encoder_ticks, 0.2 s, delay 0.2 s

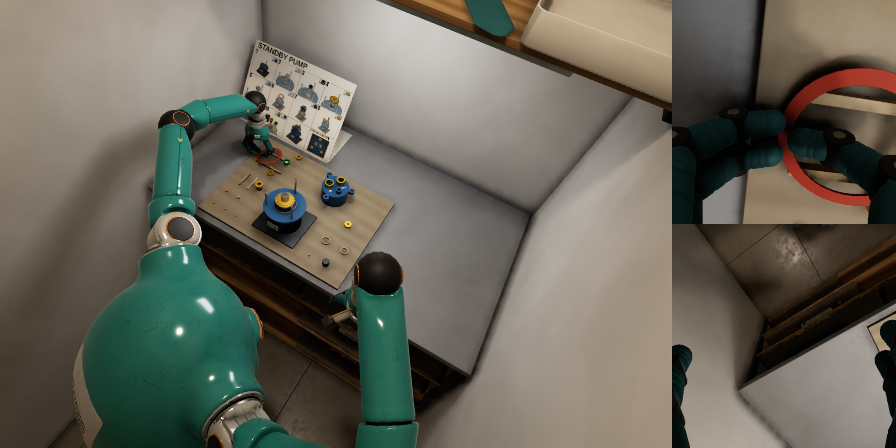R joints -5 140 77 104 -39 104 154, 325 -180 358, 0 0 -100, 0 100 0, 126, tips 0 -75 146, 12 74 147, -12 74 147. L joints 92 98 -90 64 -67 72 -70, 461 642 17, 1 -1 -100, 59 -81 1, 2, tips 0 11 130, 12 -7 132, -12 -8 131. Torso joints 399. Base. Camera 72 -377 1145, 36 45 -82, 87 -49 11
1989,3644,2919,3230,1608,3231,3802,126,0,-75,146,12,74,147,-12,74,147,3090,3167,1021,2781,1291,2868,1247,2,0,11,130,12,-7,132,-12,-8,131,399,0,0,2048

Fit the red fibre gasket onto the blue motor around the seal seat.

1989,3644,2919,3230,1608,3231,3802,126,0,-75,146,12,74,147,-12,74,147,3096,3172,1025,2782,1287,2878,1248,0,0,9,128,12,-6,129,-12,-6,129,399,0,0,2048
